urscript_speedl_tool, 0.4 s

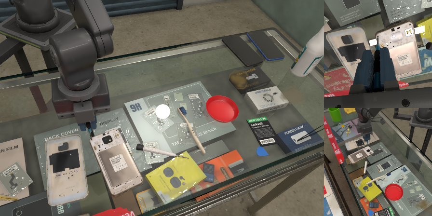R -110 449 307, 0 100 0, 96 0 28, 10. Camera 537, 8 79 61, 99 -10 0

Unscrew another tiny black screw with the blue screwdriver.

speedl(in_tool([-0.001, -0.004, 0.000, 0.00, -0.01, -2.23]), a=5)
rq_move(252)
